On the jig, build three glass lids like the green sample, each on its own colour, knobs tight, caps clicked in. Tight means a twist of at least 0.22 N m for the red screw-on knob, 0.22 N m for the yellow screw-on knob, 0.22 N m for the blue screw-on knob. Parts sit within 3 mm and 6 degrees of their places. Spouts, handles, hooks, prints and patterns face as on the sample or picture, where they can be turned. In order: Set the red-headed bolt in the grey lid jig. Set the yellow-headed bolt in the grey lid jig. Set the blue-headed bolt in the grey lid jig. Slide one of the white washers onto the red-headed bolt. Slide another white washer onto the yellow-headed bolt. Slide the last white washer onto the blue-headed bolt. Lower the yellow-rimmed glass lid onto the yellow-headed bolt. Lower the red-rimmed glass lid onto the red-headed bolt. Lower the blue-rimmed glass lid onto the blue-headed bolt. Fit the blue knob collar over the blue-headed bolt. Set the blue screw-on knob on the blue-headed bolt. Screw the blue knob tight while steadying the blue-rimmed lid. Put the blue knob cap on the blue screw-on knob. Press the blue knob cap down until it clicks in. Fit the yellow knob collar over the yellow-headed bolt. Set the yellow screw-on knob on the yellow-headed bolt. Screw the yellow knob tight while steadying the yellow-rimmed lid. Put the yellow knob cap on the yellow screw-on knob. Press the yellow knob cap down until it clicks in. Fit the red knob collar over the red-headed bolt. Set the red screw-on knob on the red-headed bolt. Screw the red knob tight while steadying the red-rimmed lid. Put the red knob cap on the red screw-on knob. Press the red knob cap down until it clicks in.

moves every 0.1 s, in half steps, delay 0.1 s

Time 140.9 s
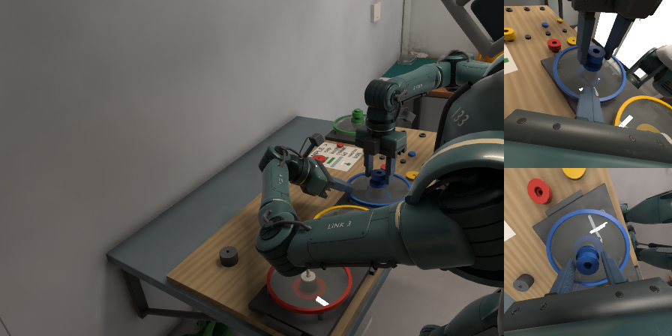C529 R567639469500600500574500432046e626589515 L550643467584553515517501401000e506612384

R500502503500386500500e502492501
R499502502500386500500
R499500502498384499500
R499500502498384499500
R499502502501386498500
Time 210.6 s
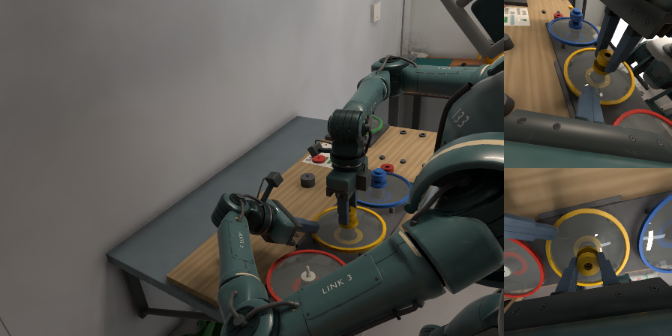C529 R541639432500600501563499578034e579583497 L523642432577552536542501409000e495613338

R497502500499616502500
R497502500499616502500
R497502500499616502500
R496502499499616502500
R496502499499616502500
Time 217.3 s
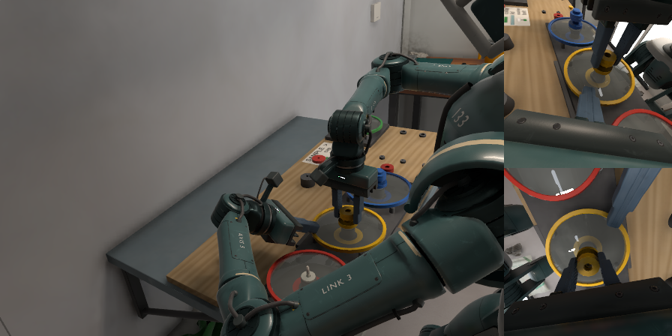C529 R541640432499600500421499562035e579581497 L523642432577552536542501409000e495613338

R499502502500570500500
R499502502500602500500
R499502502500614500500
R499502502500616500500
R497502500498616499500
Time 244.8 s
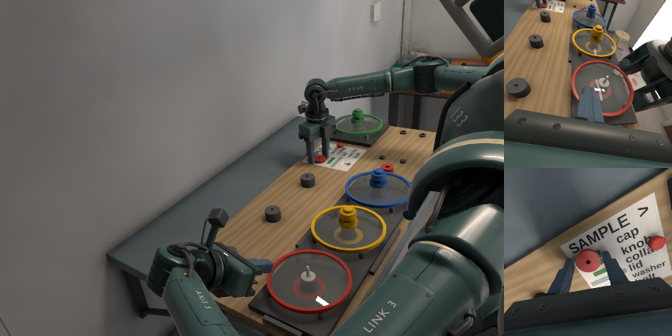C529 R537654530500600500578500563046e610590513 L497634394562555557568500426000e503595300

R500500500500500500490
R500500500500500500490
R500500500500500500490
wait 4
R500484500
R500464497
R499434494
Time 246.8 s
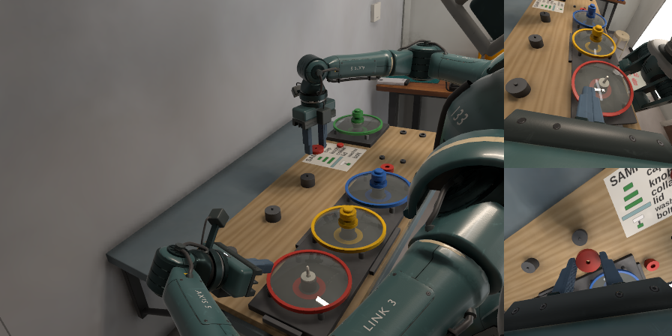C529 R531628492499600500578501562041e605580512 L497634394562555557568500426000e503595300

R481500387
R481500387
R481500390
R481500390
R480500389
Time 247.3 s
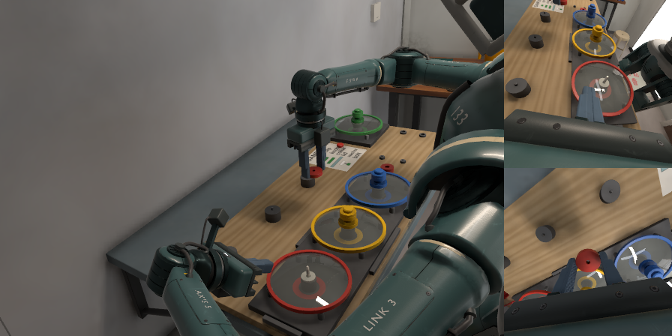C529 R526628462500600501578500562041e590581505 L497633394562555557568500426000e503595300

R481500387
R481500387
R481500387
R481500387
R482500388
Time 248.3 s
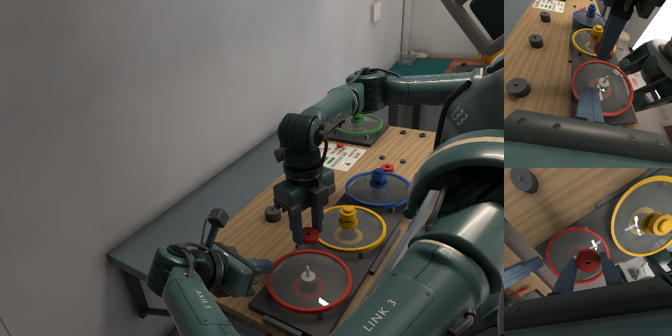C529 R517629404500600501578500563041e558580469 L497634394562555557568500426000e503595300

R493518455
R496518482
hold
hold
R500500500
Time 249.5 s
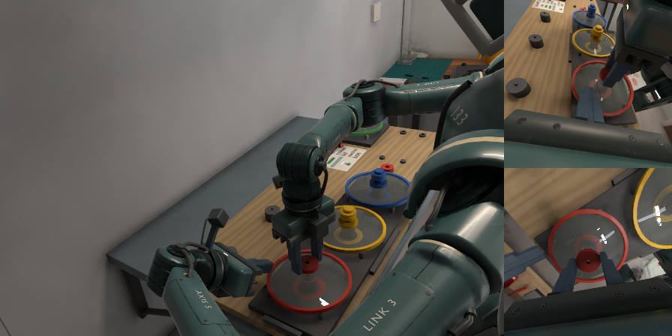C529 R515638396500600500578500563041e555584460 L497634394562555557568500426000e503595300

R499526502
R500514500
hold
R500500500
hold
R500500500500500500515
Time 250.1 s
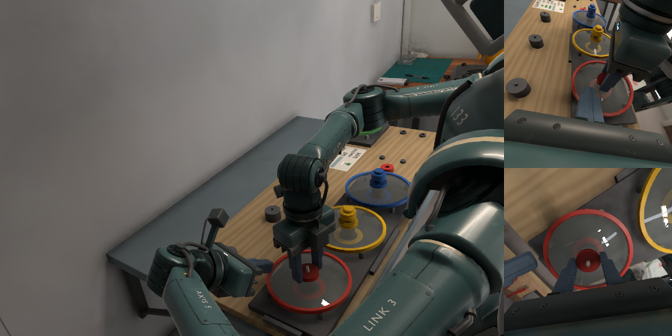C529 R515642396499600500578500563041e556586460 L497634394562555557568500426000e503595300

hold
hold
hold
hold
hold
R500484500
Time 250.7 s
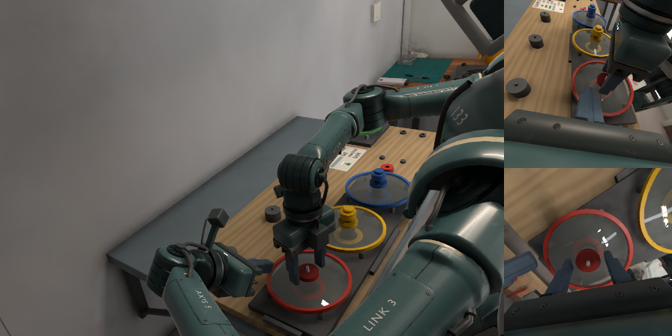C529 R515642396499600500578500563056e556586460 L497634394562555557568500426000e503595300

R503464502500502500500
R513442517500510500500
R523434536500520500500
R537448562500526500500
R550468581500530500494
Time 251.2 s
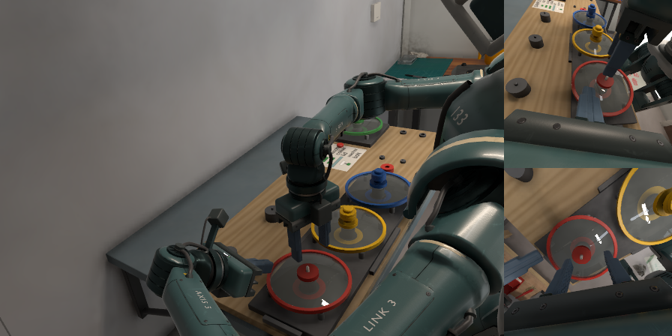C529 R518630401499600500584501555056e557581464 L497633394562555557568500426000e503595300

R557486591500532500500
R558496594500532500500
R559502592501530498500
R560504594501530498500
R560502594501530498500
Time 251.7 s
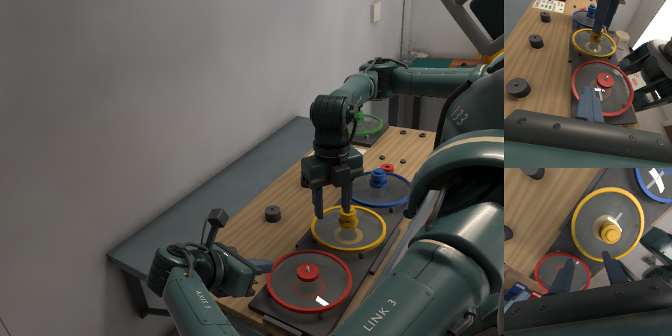C529 R533628424499600500595501530050e569580487 L497634394562555557568500426000e503595300

R559502592500532497500
R557502591500532497500
R559502592500530500500
R559502592500530500500
R559502592501530498500
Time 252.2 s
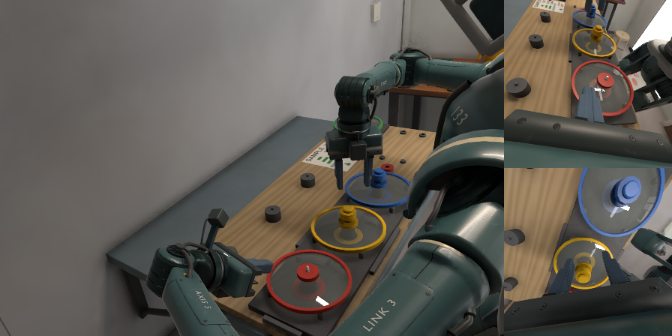C529 R548628449499600500600501502050e592582507 L497634394562555557568500426000e503595300

R557502591501530498500
R557500591501530498500
R559500592500530500500
R559500592500530500500
R559502592501532498500
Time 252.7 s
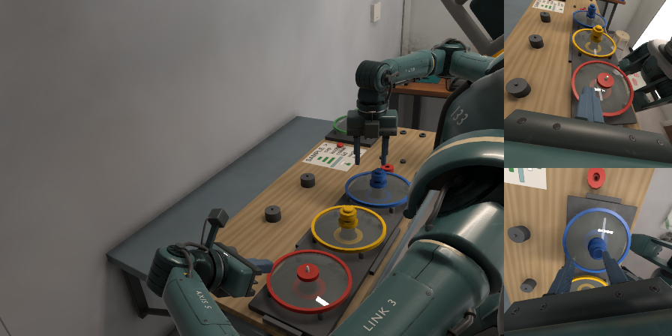C529 R564628473499600500597501475050e622582516 L497634394562555557568500426000e503595300

R557504591501532498500
R556514590500530500500
R555526584500530500500
R542548565501528498500
R525562540501524498500
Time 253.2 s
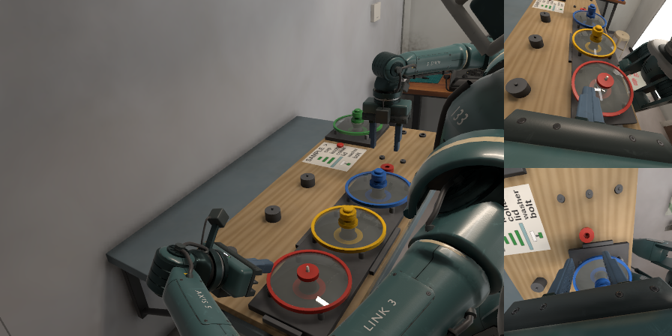C529 R578632496500600500586500449050e650581513 L497633394562555557568500426000e503595300

R511556518500516500500
R502536507
R500516500
R498506499
hold
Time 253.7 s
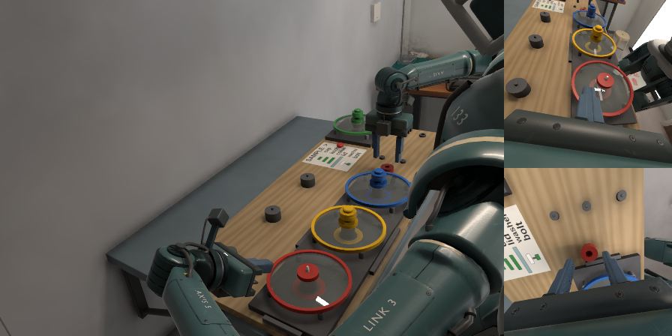C529 R580643499500600500581500441050e655582512 L497634394562555557568500426000e503595300

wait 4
R499498502
hold
hold
hold
R502514497501502498500
R504528495
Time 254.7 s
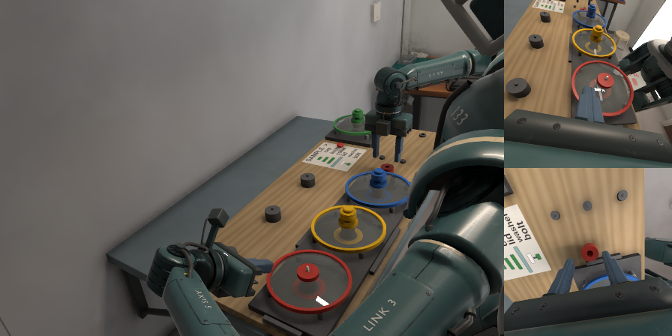C529 R580642500500600500581500441050e655582512 L497634394562555557568500426000e503595300

R502540497
R501542498500502500500
R501534498
R500522500
hold
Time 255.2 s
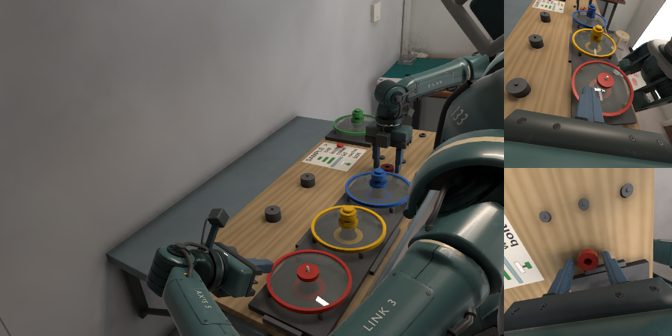C529 R581651499500600500580500440050e654585512 L497634394562555557568500426000e503595300

R500502500
hold
R500500500500500500460
R500500500500500500460
R500500500500500500460
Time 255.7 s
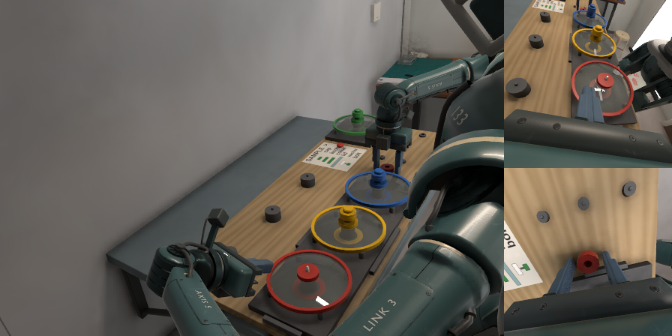C529 R581652499500600500580500440045e654585512 L497634394562555557568500426000e503595300

R500500500500500500464
hold
hold
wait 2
R500484500
R501466498500498500500
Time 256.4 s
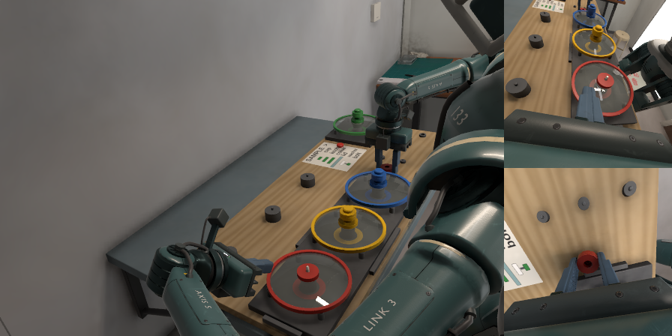C529 R581652499500600500580500440034e654585512 L497634394562555557568500426000e503595300

R498440496500488500500
R494420491500474500500
R483410475500466500500
R475416457500464500500e456484513
R462436437500462500500e435486517
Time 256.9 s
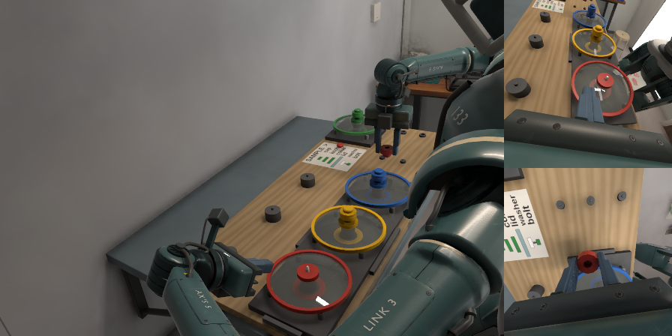C529 R578634495500600500589500455034e653582512 L497633394562555557568500426000e503595300

R453458426500460497500e413492518
R447480417500460497500e398500515
R444494414500462500500e395504508
R443502412499462502500e394506499
R445502413499462502500e393504491
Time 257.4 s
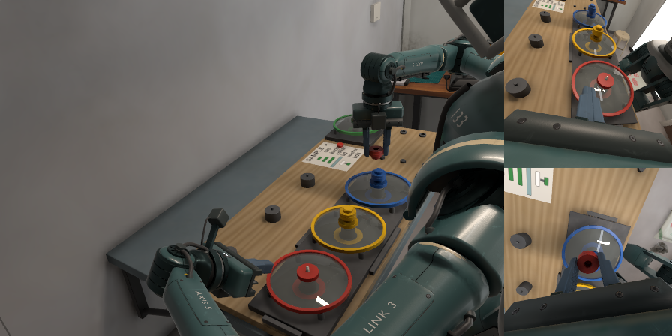C529 R566626475501600501599500489034e630580516 L497634394562555557568500426000e503596300

R443502412497462500500
R442502413500462500500
R442498413500462500500
R445500413500462500500
R445500413497462500500
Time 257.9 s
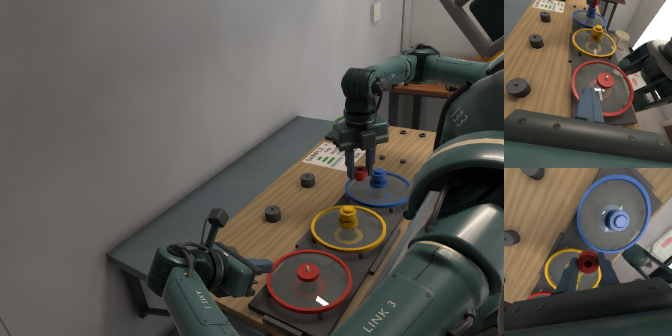C529 R551626452501600501597499524034e601581511 L497633394562555557568500426000e503595300

R444500414499462502500
R444500414499462502500
R445500413500462500500
R445502413500462500500
R445502413499462502500
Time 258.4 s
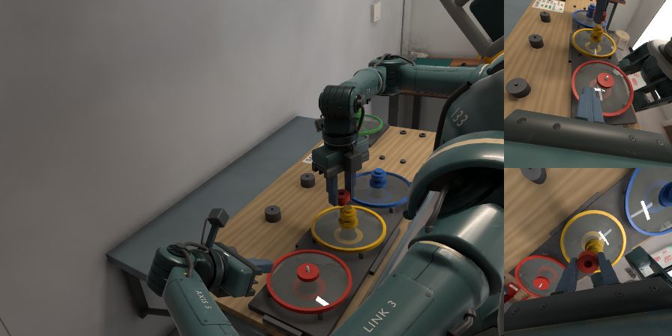C529 R536627429501600501583499556034e576581495 L497634394562555557568500426000e503595300

R445500413497462500500
R445500413498462499500
R445502413500462500500
R445506416499464502500
R451512425499468502500
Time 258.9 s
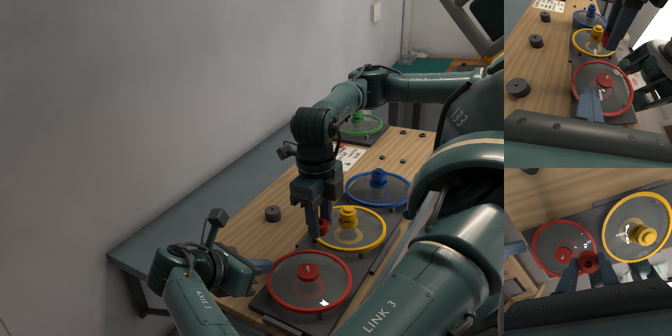C529 R522627406501600501559499581034e560580473 L497634394562555557568500426000e503595300

R462518440499474502500
R477520464499484502500
R491518486
hold
R499502502
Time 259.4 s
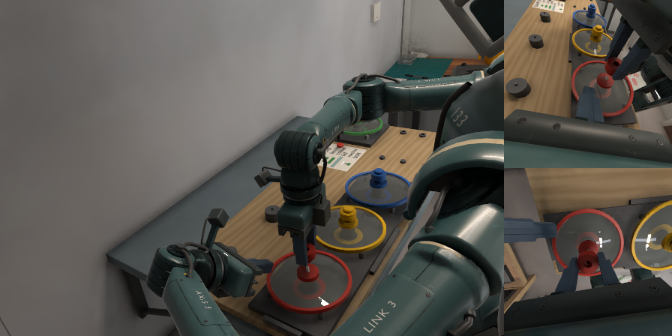C529 R515631395500600501545499589034e555580459 L497633394562555557568500426000e503595300

hold
hold
R502506501500486500500
R502512501500470500500
R502516501500462500500
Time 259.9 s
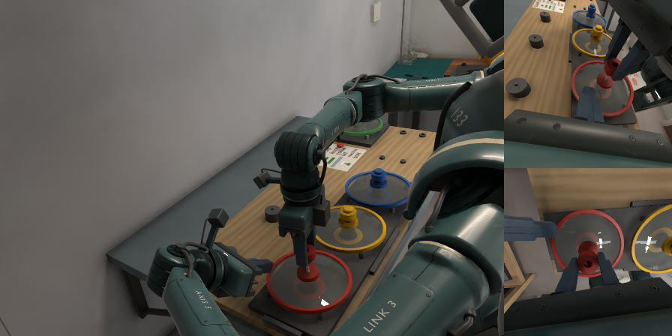C529 R515632396500600501539499592034e555581459 L497634394562555557568500426000e503595300

R500514500500462500500
R500514500500462500500
R500514500500464500500
R500516500500476500500
R500516500500488500500
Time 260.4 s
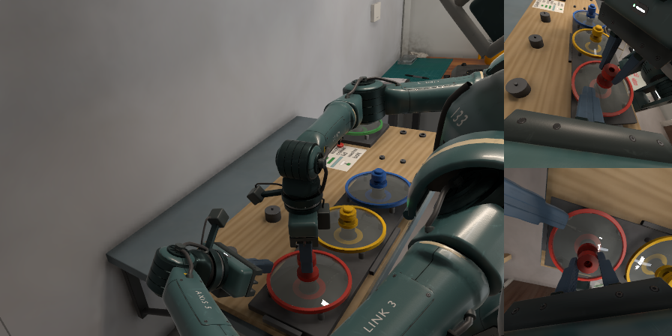C529 R515636396500600501507499600034e555582459 L497634394562555557568500426000e503595300

R500512500
hold
hold
R500504500500546500500
R500504500500592500500
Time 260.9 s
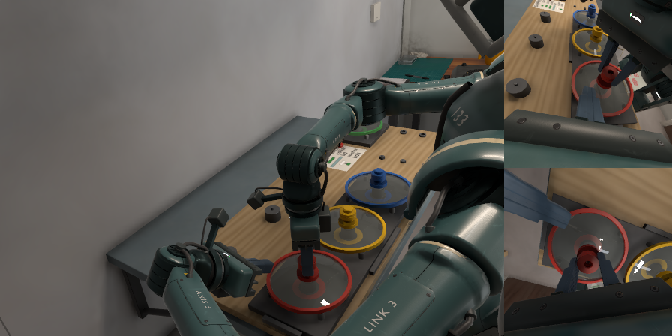C529 R515637396500600501506499600034e555583459 L497633394562555557568500426000e503595300

R500504500500614500500
R499504502500614500500e500514497
R499504502500616500500
R499504502500618500500
R500506503501616498500
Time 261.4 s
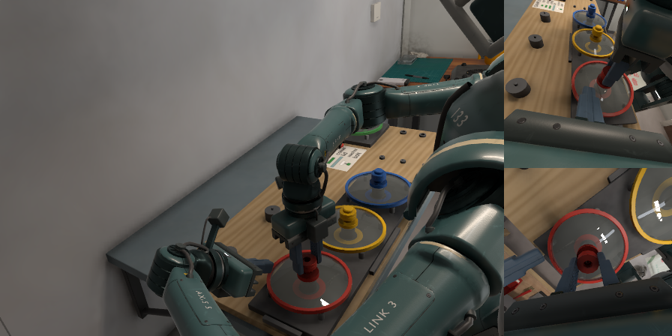C529 R515637395500600500587500549034e555585459 L497634394562555557568500426000e503595300

R500506503501616498500
R502506501503618500500
R502506501503618500500e503516500
R502506501502616501500
R500506503500616500500
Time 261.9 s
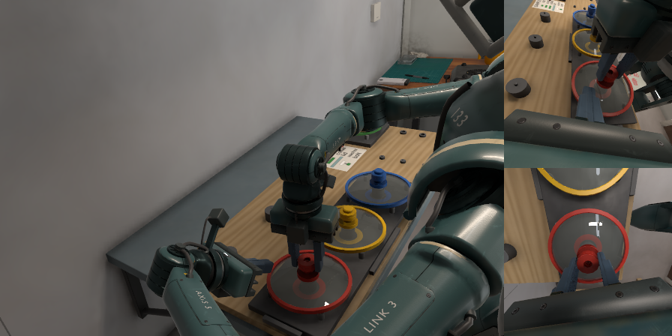C529 R515638395500600500587500451034e555587459 L497633394562555557568500426000e503595300

R500506503501618498500
R500506503501616498500
R502506501503616500500e502518497
R502506501503618500500
R502506501501616498500e500500500
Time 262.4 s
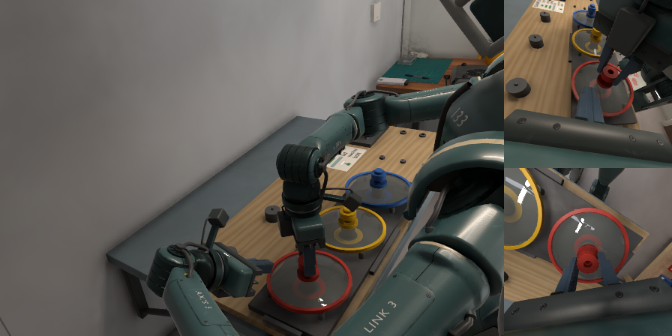C529 R515637395500600500503500400034e556590459 L497634394562555557568500426000e503595300

R502506501500618500500
R502506501500616500500
R502506501501616498500
R500506500501616498500
R500506500503616500500
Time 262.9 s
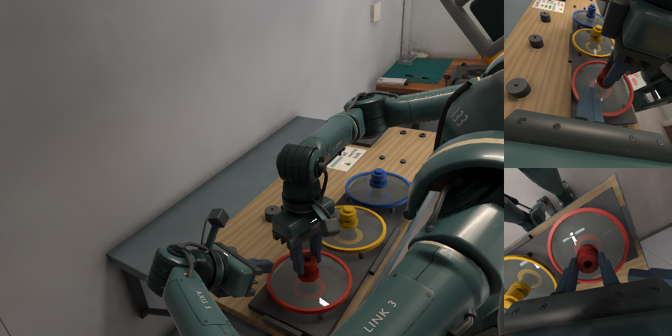C529 R515638396500600500416500446034e556591459 L497634394562555557568500426000e503595300

R502506501503616500500
R500506503500610500500
R500506503500572500500
R499506502501530498500
hold
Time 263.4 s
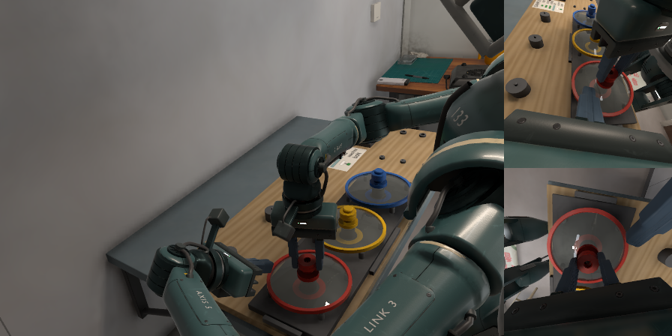C529 R515638395500600500403500524034e556594458 L497633394562555557568500426000e503595300

hold
R500506503500502500512
hold
hold
hold
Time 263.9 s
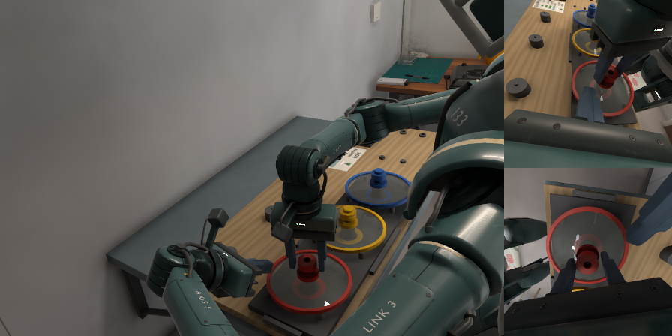C529 R515638396500600500403500525046e556594458 L497634394562555557568500426000e503595300

R501500498500492500500 L500502500
R501500498500454500500 L500510500
R498500499500412500500 L501522498
R498498499500390500500 L501530498
R500500500498386499500 L501532498
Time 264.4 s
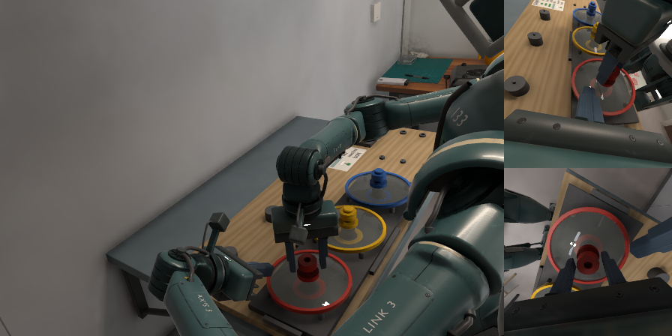C529 R515638396500600501401500484046e556592458 L497636394562555557568500426000e503596300

R500500500498384499500 L500530500
R499500502500386500500 L500524500
R500500500500384500500 L500520500
R501500498498384499500 L500514500
R500500500498384499500 L500512500
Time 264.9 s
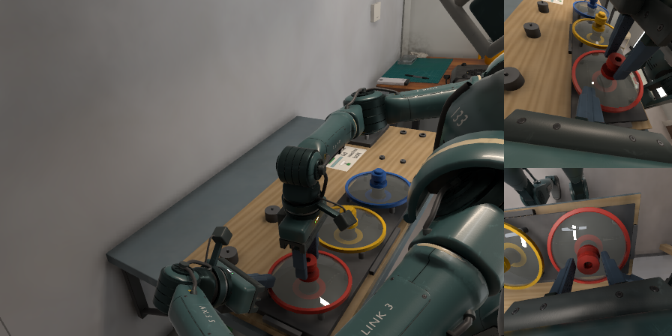C529 R515638396500600501463501407046e556588459 L497642394562554557568500426000e503598301

R500500500498386499500 L500518500
R497500500497386500500e500500503 L501522498
R497500500497384500500 L500526497
R497502500500384500500 L501528496
R497500500500386500500
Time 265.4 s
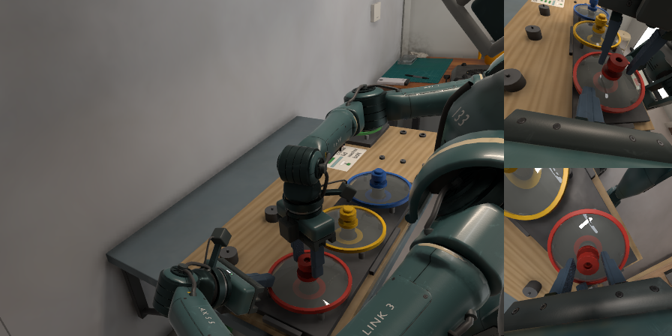C529 R515638396500600500562500421046e555587459 L497643395562553558568501427000e503599301

R498500499498386499500
R497500500498384499500
R497502500500386500500
R497502500500384500500
R498500499498384499500
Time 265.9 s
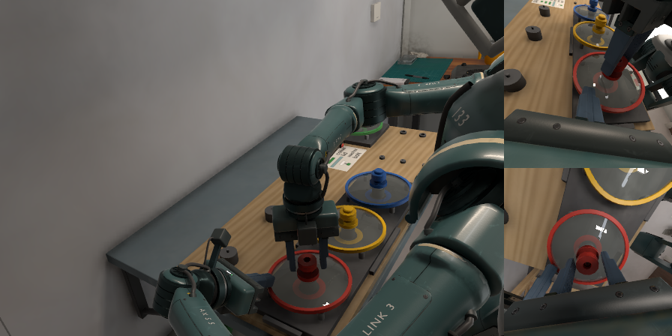C529 R515638396500600500599500512046e555584460 L497643395562552558568501427000e503599301

R497500500498386499500
R497500500500386500500
R497500500500386500500
R497500500500384500500
R497502500501384498500
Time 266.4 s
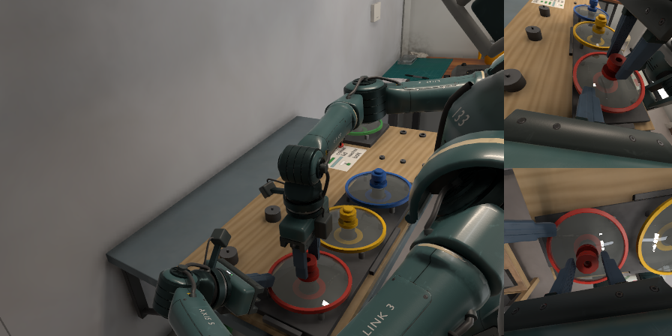C529 R516638396500600500540500592046e555582460 L497643395562552558568501427000e503599301

R497502500501386498500
R497502500498386499500
R497500500498386499500
R497500500500392500500
R497500498500430500500
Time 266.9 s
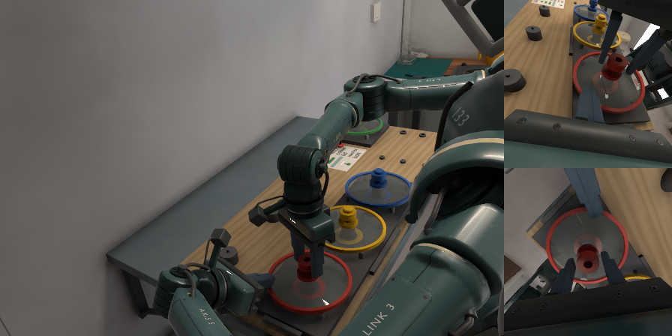C529 R516638396500600500442500581046e555581460 L497643395562552558568501427000e503599301

hold
R497502500
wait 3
R497502500
R496504499
hold
R497502500
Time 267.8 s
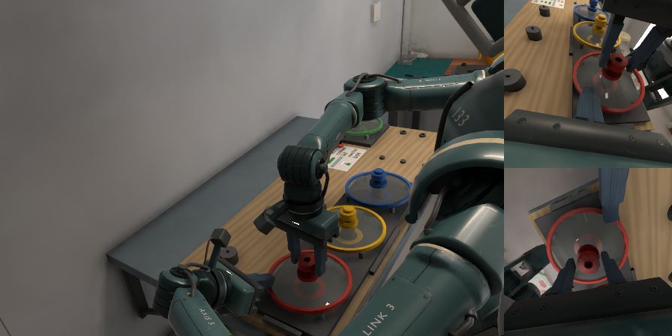C529 R515638396500600500426499568046e555580460 L497643395562552558568501427000e503599301

hold
hold
R497502500500500500460
R497502500500500500460
R497502500501500498460
Re500506497
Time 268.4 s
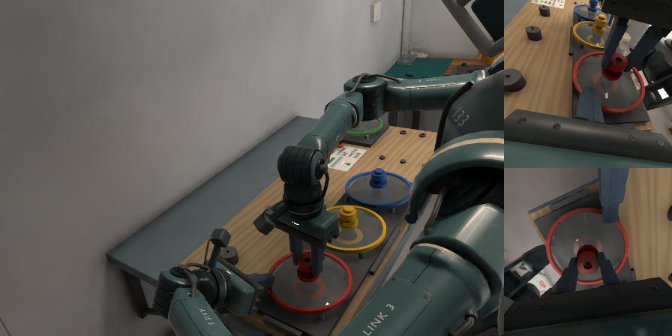C529 R515639396499600500426499568035e555580460 L497643394562552558568501427000e503599301

hold
hold
R497502500500524500500
R497502500500568500500
R497502500500602500500
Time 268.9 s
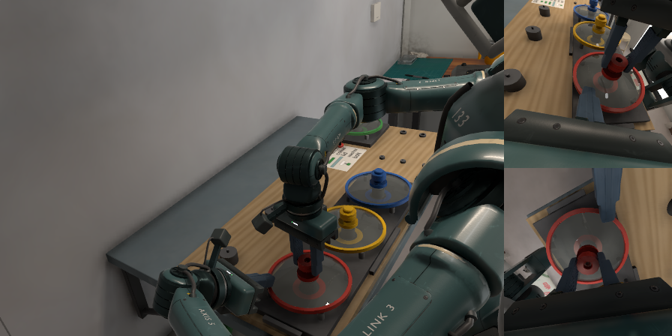C529 R515638396500600501435499576034e555581459 L497643394562552558568501427000e503599301

R497502500500614500500
R497502500500614500500
R497502500500614500500e502512501
R497502500500616500500
R497502500501616498500
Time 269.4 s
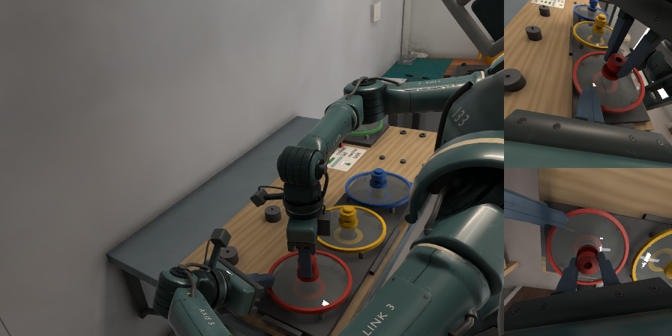C529 R515639396500600500530500595034e555582460 L497643394562552558568501427000e503599301

R497502500501616498500
R499502502500614500500
R499502502502616501500
R499502502501614498500
R499502502501616498500
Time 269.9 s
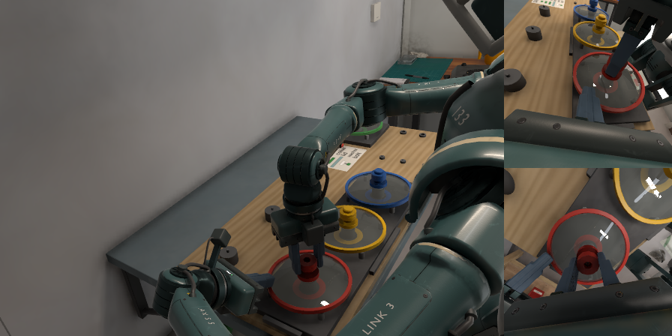C529 R515639395499600500597501522034e555584460 L497643394562552558568501427000e503599301

R499502502501614498500
R499502502501616498500e501516498
R499502502501614498500
R499502502501616498500
R499502502501616498500
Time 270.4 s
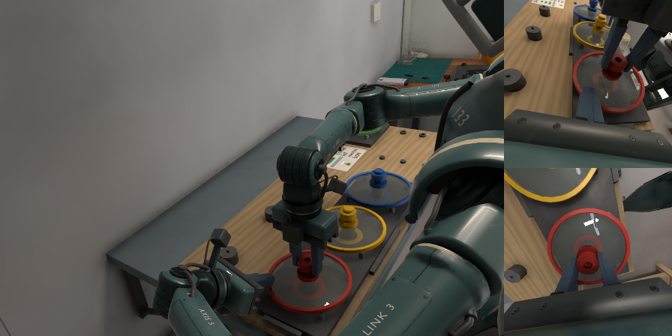C529 R515639396500600500569500428034e555586459 L497643394562552558568501427000e503599301

R499502502501614498500
R499502502501614498500
R499502502503616500500
R499502502503616500500
R499504502501616498500e501518496
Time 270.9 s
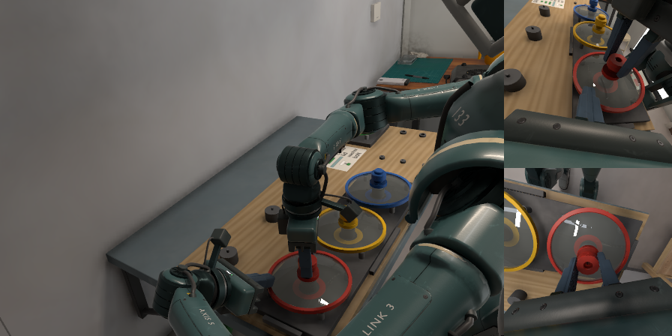C529 R515639396500600500473500404034e556588459 L497643394562552558568501427000e503599301

R499504502500614500500
R497504500501616498500
R497504500501616498500
R497504500503616500500
R499504502503614500500
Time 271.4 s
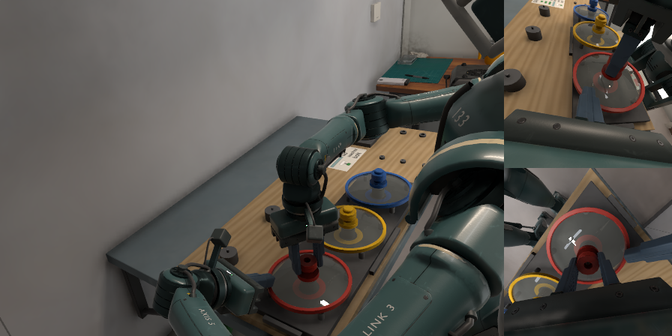C529 R515639395500600500403500474034e556591458 L497643394562552558568501427000e503599301

R499504502501590498500e502518494
R499504502500546500500
R499504502500514500500
hold
R497504500501500498500
